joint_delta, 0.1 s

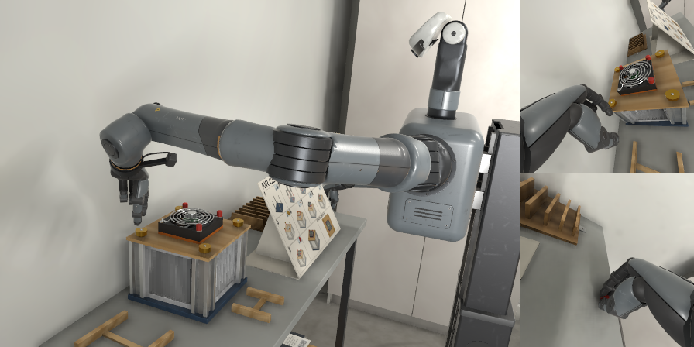R joints -26 48 13 99 30 -49 35, 397 -615 20, 0 0 -100, 82 -57 0, 5, tips 17 35 124, 24 55 124, 6 58 125, -13 41 60. L joints 78 78 -74 81 126 -62 -47, 640 319 282, 0 0 -100, -50 87 0, 19, tips 17 -21 124, 26 -71 126, 6 -44 75, -13 -41 66. Torso joints 748. Base. Camera 61 1182 697, 32 -90 -29, -94 -35 6

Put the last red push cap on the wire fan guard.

R486514522530517476502495t501516495i500494498m500492496r500500498 L500501500501500500500501t501500500i500500500m500500499r500500500 B500500500
